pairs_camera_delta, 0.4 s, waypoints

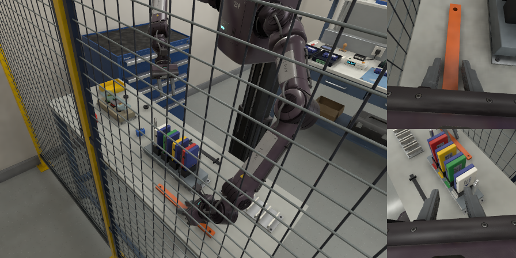R -109 -149 1064, 15 98 -13, -95 11 -28, 40. L -35 283 918, -60 16 78, 68 -41 61, 33. Base. Camera 1651, 9 -78 -62

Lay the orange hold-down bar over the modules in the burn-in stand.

R: position x=+0 y=+0 z=+0 | L: position x=+1 y=-4 z=-3 rotation rx=-0.1 ry=+0.0 rz=+0.0 grip=-21 | base forward=+0 left=+0 turn_left=+0.0
